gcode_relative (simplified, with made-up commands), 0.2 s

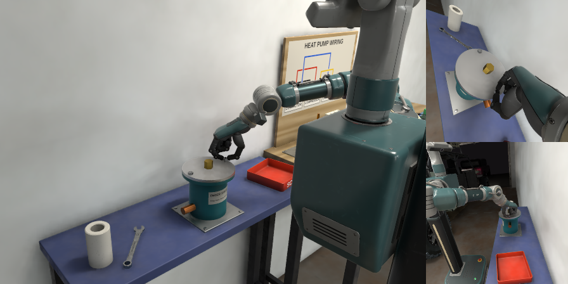R 506 -137 932, 3 3 -100, 75 66 4, 2, tips 18 34 106, 18 58 108, 7 44 63, -10 41 57, -21 41 51. Camera -198 606 1407, 66 -65 -38, -69 -72 2

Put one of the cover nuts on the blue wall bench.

G91 G1 X0.9 Y0.4 Z0.0 A0.0 B-0.4 C14.6 S0.0
M100 (middle) 0.0 1.0 -0.8
M100 (ring) -0.9 0.8 -0.7
